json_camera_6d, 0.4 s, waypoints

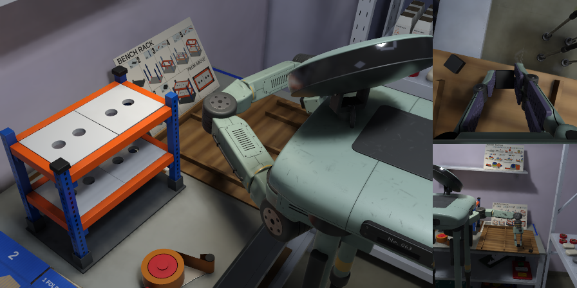R 361 -46 1598, 33 82 48, -38 57 -72, 31. Base. Camera 1043, 2 -78 -63
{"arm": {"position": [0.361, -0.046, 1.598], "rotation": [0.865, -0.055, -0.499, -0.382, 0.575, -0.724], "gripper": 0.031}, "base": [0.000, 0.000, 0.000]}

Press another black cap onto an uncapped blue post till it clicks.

{"arm": {"position": [0.362, -0.047, 1.598], "rotation": [0.864, -0.055, -0.500, -0.382, 0.575, -0.724], "gripper": 0.022}, "base": [0.000, 0.000, 0.000]}
